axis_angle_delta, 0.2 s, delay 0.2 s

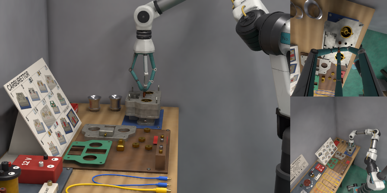R 179 -669 129, -1 2 -100, -63 77 2, 6, tips 0 -8 199, 8 5 199, -9 6 199. Base. Camera 1109 966 644, -48 -83 -28, -87 49 2

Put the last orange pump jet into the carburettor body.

position: 0.0 0.0 -2.5; gripper: 0.0; thumb: 0.0 0.5 -0.2; index: -0.9 -0.4 -0.4; middle: 0.9 -0.5 -0.4
base: 0.0 0.0 0.0
